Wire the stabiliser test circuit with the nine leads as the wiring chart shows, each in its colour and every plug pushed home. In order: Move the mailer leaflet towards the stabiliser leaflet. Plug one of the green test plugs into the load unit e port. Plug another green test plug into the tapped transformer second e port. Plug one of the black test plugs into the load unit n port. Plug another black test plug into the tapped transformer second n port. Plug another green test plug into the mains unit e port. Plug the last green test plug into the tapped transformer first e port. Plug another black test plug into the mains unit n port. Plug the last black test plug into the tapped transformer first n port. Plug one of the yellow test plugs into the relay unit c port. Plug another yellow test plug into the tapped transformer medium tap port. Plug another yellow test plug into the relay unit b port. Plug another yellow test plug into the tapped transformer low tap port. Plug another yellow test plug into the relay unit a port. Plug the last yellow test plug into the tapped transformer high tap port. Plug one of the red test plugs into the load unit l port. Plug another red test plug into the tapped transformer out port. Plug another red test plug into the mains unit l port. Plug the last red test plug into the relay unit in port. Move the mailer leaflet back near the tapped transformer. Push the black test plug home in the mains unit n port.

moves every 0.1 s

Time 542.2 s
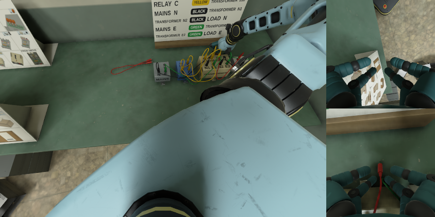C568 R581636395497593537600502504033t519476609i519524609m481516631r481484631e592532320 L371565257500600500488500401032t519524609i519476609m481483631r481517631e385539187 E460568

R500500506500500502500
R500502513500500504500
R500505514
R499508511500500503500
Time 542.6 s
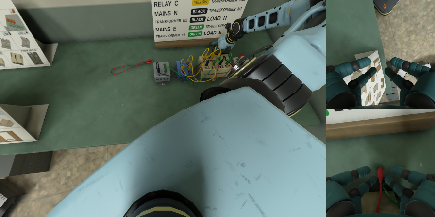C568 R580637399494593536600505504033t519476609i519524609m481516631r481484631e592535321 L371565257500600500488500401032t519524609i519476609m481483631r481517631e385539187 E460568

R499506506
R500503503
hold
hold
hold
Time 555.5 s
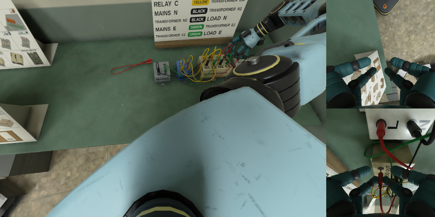C567 R588622379450586498511503401033t519476609i519524609m481511629r481489630e597539316 L371565257500600500488500401032t519524609i519476609m481483631r481517631e385538187 E460568

R500503499
hold
hold
R500504499
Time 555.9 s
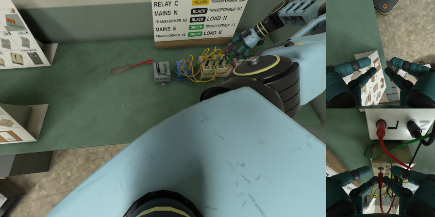C567 R588622379449586498510503401033t519476609i519524609m481511629r481489630e597539316 L371565257500600500488500401032t519524609i519476609m481483631r481517631e385538187 E460568

R500505499
hold
hold
hold
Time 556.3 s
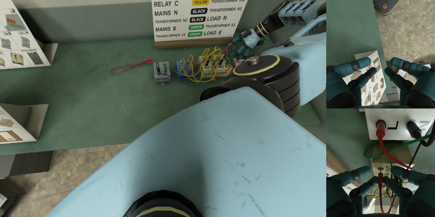C567 R588622380449586498510503401033t519476609i519524609m481511629r481489630e597539316 L371565257500600500488500401032t519524609i519476609m481483631r481517631e385539187 E460568

R499497499
R499490499
R500489499
hold
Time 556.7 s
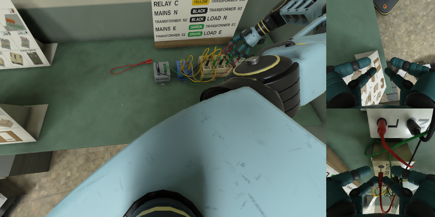C568 R588620379450586497511503401033t519476609i519524609m481511629r481489630e597538315 L371565257500600500488500401032t519524609i519476609m481483631r481517631e385538187 E460568

R500494498
hold
hold
hold
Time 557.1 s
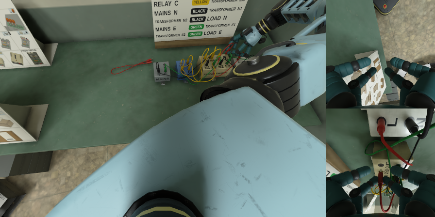C568 R588619379450587497511503401033t519476609i519524609m481511629r481489630e597537315 L371565257500600500488500401032t519524609i519476609m481483631r481517631e385538187 E460568

R499500499501500496500
R499501498502500492500
R499502498
R499503498501500495500
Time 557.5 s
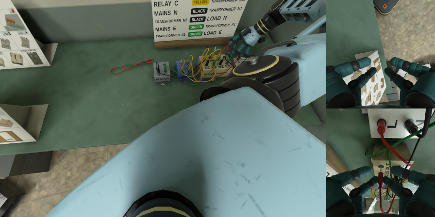C568 R588620379455590499511504401033t519476609i519524609m481511629r481489630e598535313 L371565257500600500488500401032t519524609i519476609m481483631r481517631e385538187 E460568

R499504498
R500505499
R500505499
R500504499
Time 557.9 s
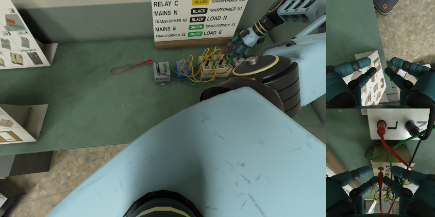C568 R588622379456590498511504401033t519476609i519524609m481511629r481489630e598536314 L371565257500600500488500401032t519524609i519476609m481483631r481517631e385538187 E460568

hold
hold
hold
hold
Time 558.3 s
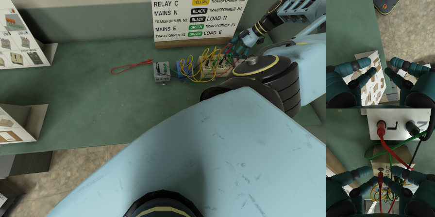C568 R588622379456590499511504401033t519476609i519524609m481511629r481489630e598536314 L371565257500600500488500401032t519524609i519476609m481483631r481517631e385538187 E460568

R500502499
R500504499
R500505499
R500506499
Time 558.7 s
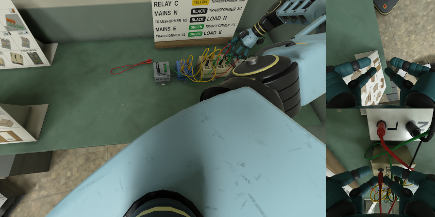C567 R588623379456590499511504401033t519476609i519524609m481511629r481489630e598536315 L371565257500600500488500401032t519524609i519476609m481483631r481517631e385538187 E460568

hold
hold
hold
hold
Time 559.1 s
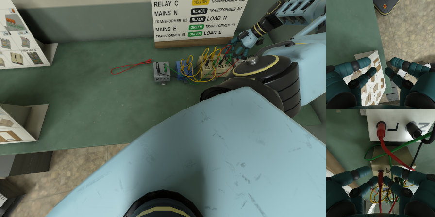C567 R588624379456590499511504401033t519476609i519524609m481511629r481489630e598537315 L371565257500600500488500401032t519524609i519476609m481483631r481517631e385538187 E460568

Rm500509500r500491500
R499502499m500508499r500492499
Rm500507498r500493498
Rm500506500r500494499
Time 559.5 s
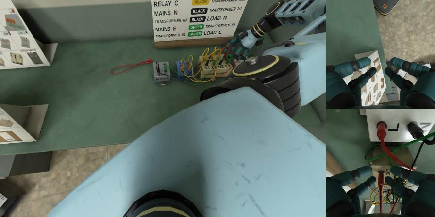C568 R587624379456590498511504401033t519476609i519524609m481517628r481482629e597537314 L371565257500600500488500401032t519524609i519476609m481483631r481517631e385538187 E460568

Rm500501502r500499501
R500499498r500501502
Rm500498503r500503502
hold
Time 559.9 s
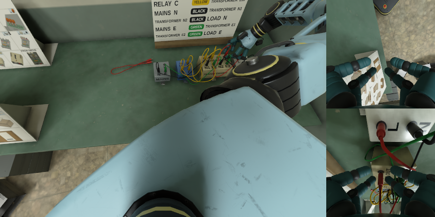C568 R588624379457590499511504401033t519476609i519524609m481517630r481482630e597537315 L371565257500600500488500401032t519524609i519476609m481483631r481517631e385538187 E460568

hold
R501489499499500495500
R502480499497501490500
R502480499498501490500
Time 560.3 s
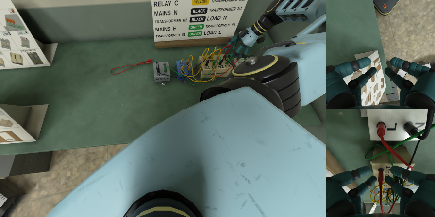C568 R588621379462592497511501401033t519476609i519524609m481516631r481483631e598535314 L371565257500600500488500401032t519524609i519476609m481483631r481517631e385538187 E460568

R501486499
hold
hold
hold
hold
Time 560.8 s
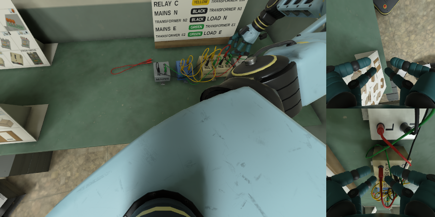C568 R588619379466594497510500401033t519476609i519524609m481516631r481483631e598533313 L371565257500600500488500401032t519524609i519476609m481483631r481517631e385538187 E460568

Rm500484493r500516494
Rm500483493r500517493
Rm500483493r500517493
Rm500484491r500516491
hold
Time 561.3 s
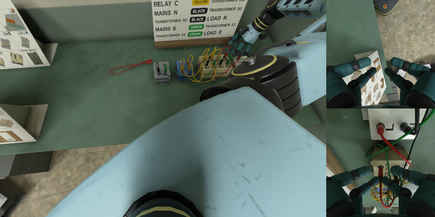C568 R588619379465594497510500401033t519476609i519524609m481508628r481491628e598533313 L371565257500600500488500401032t519524609i519476609m481483631r481517631e385538187 E460568

hold
hold
Rm500485492
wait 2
R500502499
R500505499
R500507499
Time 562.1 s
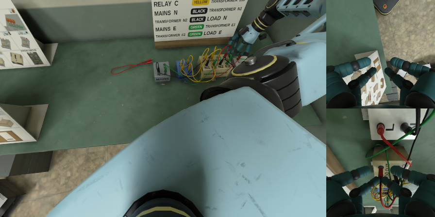C567 R588619379465594497510501401033t519476609i519524609m481508628r481491628e598533313 L371565257500600500488500401032t519524609i519476609m481483631r481517631e385538187 E460568

R500510499
R500511499
R500512500
R500512500
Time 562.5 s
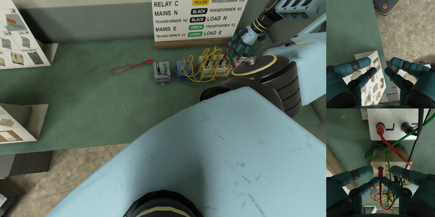C567 R588621380465594497510501401033t519476609i519524609m481508627r481491627e598534315 L371565257500600500488500401032t519524609i519476609m481483631r481517631e385539188 E460568

R500513500
R499511500
R499510499
R499510499
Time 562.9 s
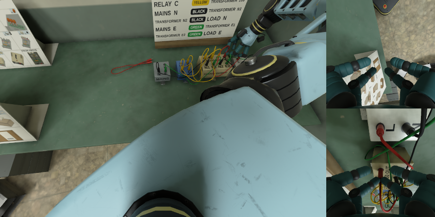C567 R588622380464593498510501401033t519476609i519524609m481507627r481491627e598535315 L371565257500600500488500401032t519524609i519476609m481483631r481517631e385539188 E460568

R500510498
hold
R501509499
R502509500499499498500
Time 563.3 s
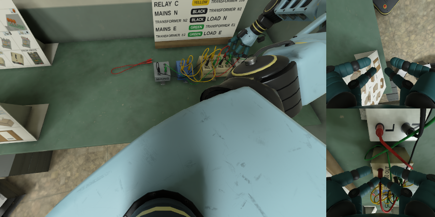C567 R589622380464593498510501401033t519476609i519524609m481507626r481491627e598535315 L371565257500600500488500401032t519524609i519476609m481483631r481517631e385539188 E460568

R502508501
R501505501
R500501500
R500501500
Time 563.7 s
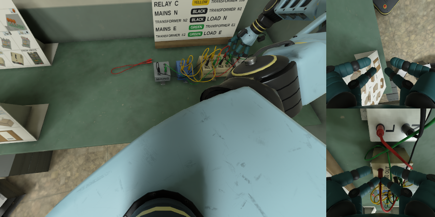C567 R589621380465594497511501401033t519476609i519524609m481508627r481491627e598535315 L371565257500600500488500401032t519524609i519476609m481483631r481517631e385538188 E460568

hold
hold
hold
R500502499m500510500r500492498
Rm500508499r500493498
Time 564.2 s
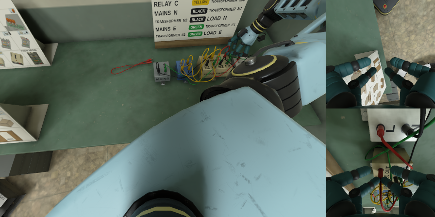C567 R588621379466594497511500401033t519476609i519524609m481509627r481491627e597534314 L371565257500600500488500401032t519524609i519476609m481483631r481517631e385538187 E460568

Rm500507498r500493498
Rm500509499r500491499
Rm500506503r500496503
Rm500501503r500501503
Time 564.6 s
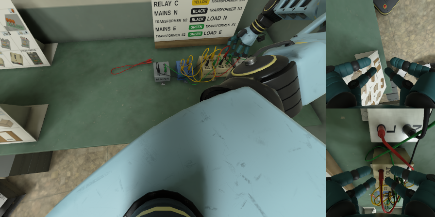C568 R588622379466594496511500401033t519476609i519524609m481518626r481482625e597534314 L371565257500600500488500401032t519524609i519476609m481483631r481517631e385538187 E460568

Rm500497503r500505503
Rm500498503r500504503
Rr500500503
Rm500501502
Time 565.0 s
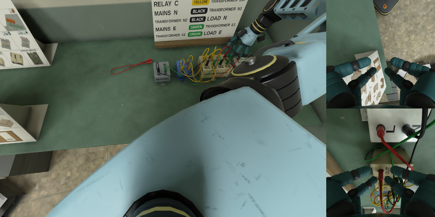C568 R588622379466594496511500401033t519476609i519524609m481516630r481485630e597534314 L371565257500600500488500401032t519524609i519476609m481483631r481517631e385538187 E460568

Rr500498502
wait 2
R496482501500490500500
R492467504500478499500
R484459508501465498500
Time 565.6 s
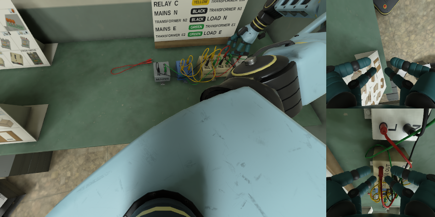C568 R587618380467594494519500402033t519476609i519524609m481516631r481483631e597534314 L371565257500600500488500401032t519524609i519476609m481483631r481517631e385538187 E460568

R476462509501457497500
R468471511502452497500
R464480511502450497500
R460488511503449497500
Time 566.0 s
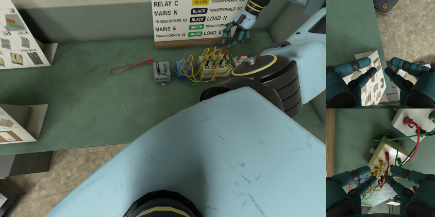C568 R579608383476595481563500423033t519476609i519524609m481517631r481483631e594538319 L371565257500600500488500401032t519524609i519476609m481483631r481517631e385538187 E460568

R458493510503449497500
R457496508504449498500
R457498507504449499500
R458498505504449499500
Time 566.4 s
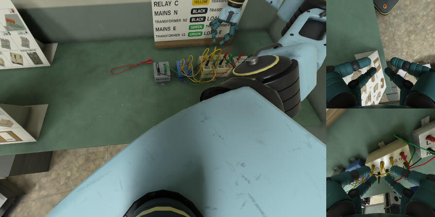C568 R566607386491596475595500468033t519476609i519524609m481517631r481483631e589546325 L371565256500600500488500401032t519524609i519476609m481483631r481517631e385538187 E460568

R459498504504449499500
R459498503504449500500
R460498501504449501500
R461499500504449501500
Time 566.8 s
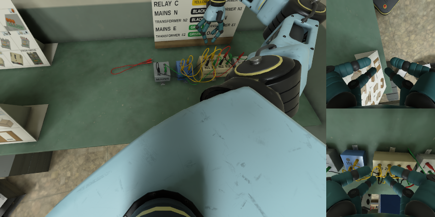C568 R554606387505597478597500524033t519476609i519524609m481517631r481483631e583552329 L371565256500600500488500401032t519524609i519476609m481483631r481517631e385538187 E460568

R462498498504449501500e487505509
R464499497503449502500e489503507
R465498496503449502500e490504506
R467499495502449503500e491506505
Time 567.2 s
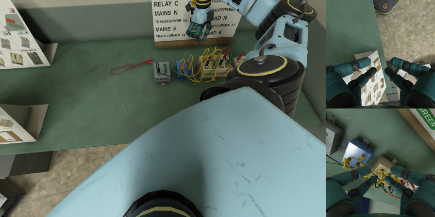C568 R542606387514598487569500572033t519476609i519524609m481517631r481483631e580553332 L371565256500600500488500401032t519524609i519476609m481483631r481517631e385538186 E460568

R468499495502449503500e493504504
R469499494501449504500e494504503
R471498494501449504500e495503503
R472498494500449504500e496502502
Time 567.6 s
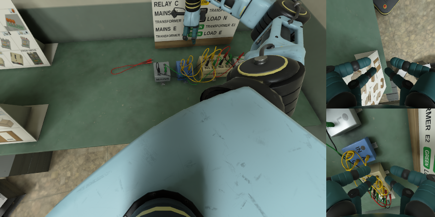C568 R533606386515599496527500596033t519476609i519524609m481517631r481483631e578555333 L371565256500600500488500401032t519524609i519476609m481483631r481517631e385538186 E460568

R473499494500449504500
R473499494500449504500
R473499494499449504500
R474499495499448503500
